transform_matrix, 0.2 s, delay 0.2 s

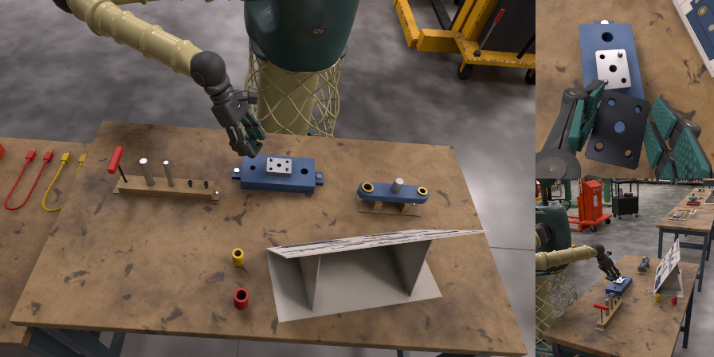R 598 -264 1001, 28 44 -85, 84 -55 0, 56. Camera 1292 -349 1744, -60 12 -79, 13 99 6
matrix: 0.470 0.837 0.282 0.598 0.713 -0.548 0.437 -0.264 0.520 -0.004 -0.854 1.001; gripper: 0.056

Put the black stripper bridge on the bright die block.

matrix: 0.187 0.976 0.115 0.618 0.831 -0.220 0.511 -0.179 0.524 0.000 -0.852 0.996; gripper: 0.046
